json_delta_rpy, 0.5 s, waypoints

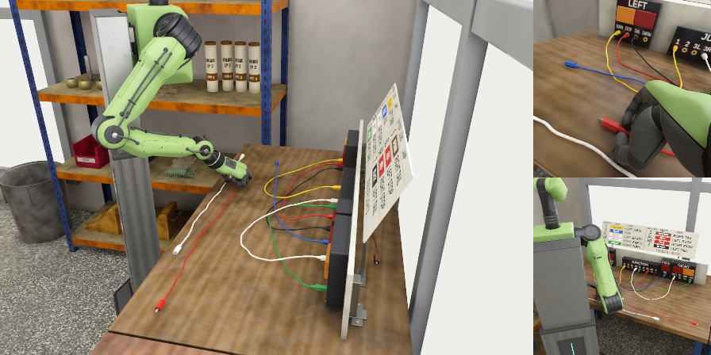R 236 -167 2, 20 36 -91, 88 -47 0, 7, tips 18 31 106, 18 63 108, 6 43 74, -10 41 66. Base. Camera -229 -1475 697, 36 82 -44, 91 -40 0

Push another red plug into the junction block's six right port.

{"arm": {"position": {"x": 0.3, "y": 0.1, "z": -8.3}, "rotation": {"roll": 0.1, "pitch": 0.1, "yaw": 0.1}, "grip": 0.01, "thumb": {"thumb_x": 0.2, "thumb_y": 4.1, "thumb_z": -0.4}, "index": {"index_x": 0.1, "index_y": -5.2, "index_z": -0.2}, "middle": {"middle_x": 0.4, "middle_y": -0.1, "middle_z": -0.2}, "ring": {"ring_x": 0.0, "ring_y": 0.0, "ring_z": 0.1}}, "base": {"forward": -0.1, "left": 0.0, "turn_left": 0.0}}
